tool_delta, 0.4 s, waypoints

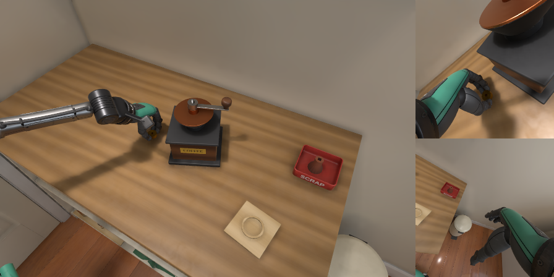R 243 299 1, 0 100 0, 70 0 71, 96, tips 15 -12 123, 21 106 124, 4 106 125, -13 107 122, -28 104 102. L -190 582 501, 0 100 0, -43 0 -90, 19, tips 15 -29 124, 23 -63 125, 5 -63 124, -10 -41 57, -22 -41 52. Base. Camera 1429, -2 78 63, 100 3 0

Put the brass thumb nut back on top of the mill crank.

R500500500 L510498431500499451485t502479493i498512496m500510496r499498499l500500500 B500500500
